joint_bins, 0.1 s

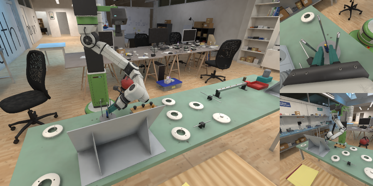R joints -74 54 92 77 -103 -95 -74, 714 71 100, -27 -72 -64, -94 35 0, 21. Torso joints 509. Base. Camera 1509 45 616, -86 24 -45, 27 96 0

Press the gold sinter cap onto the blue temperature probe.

130 135 124 123 122 122 130 56 127 128 128 128
